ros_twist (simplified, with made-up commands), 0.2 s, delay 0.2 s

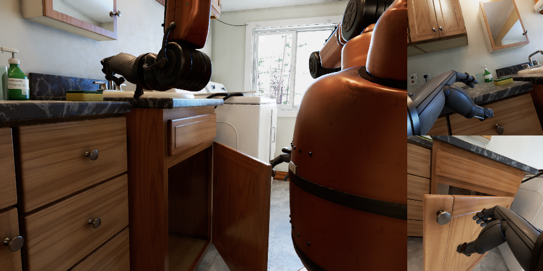R 245 -453 641, 50 45 -74, 84 -46 29, 61, tips 13 3 105, 18 76 106, 3 76 105, -10 77 102. L 552 55 942, 59 -63 -50, -74 -18 -65, 62, tips 12 -2 105, 20 -77 106, 5 -77 105, -9 -34 56. Camera 193 585 909, 31 -94 -13, -95 -31 1

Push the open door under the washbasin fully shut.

right_twist: {linear: {x: 0.067, y: 0.047, z: 0.007}, angular: {x: 0.00, y: 0.00, z: 0.00}}
right_gripper: {position: 0.061}
right_thumb: {thumb_x: 0.000, thumb_y: 0.000, thumb_z: 0.000}
right_index: {index_x: 0.000, index_y: 0.000, index_z: 0.000}
right_middle: {middle_x: 0.000, middle_y: 0.000, middle_z: 0.000}
right_ring: {ring_x: 0.000, ring_y: 0.000, ring_z: 0.000}
left_twist: {linear: {x: 0.019, y: -0.013, z: -0.035}, angular: {x: 0.49, y: -0.34, z: -0.14}}
left_gripper: {position: 0.062}
left_thumb: {thumb_x: 0.000, thumb_y: 0.000, thumb_z: 0.000}
left_index: {index_x: 0.000, index_y: 0.000, index_z: 0.000}
left_middle: {middle_x: 0.000, middle_y: 0.000, middle_z: 0.000}
left_ring: {ring_x: 0.000, ring_y: 0.000, ring_z: 0.000}
